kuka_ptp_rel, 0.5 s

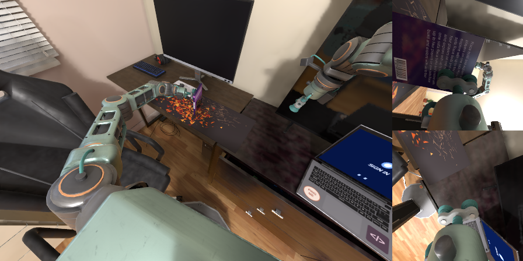R joints 145 4 20 87 12 -53 115, 609 -144 286, 10 15 -98, 92 -38 4, 40. L joints 70 47 98 51 18 -80 148, 658 305 143, 11 -99 1, 0 1 100, 0. Torso joints 612. Camera 116 33 624, 53 26 -81, 44 -90 0

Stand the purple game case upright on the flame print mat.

L: PTP_REL {A1 -0.54, A2 -0.56, A3 -0.29, A4 -1.06, A5 -0.33, A6 -0.55, A7 -0.49}
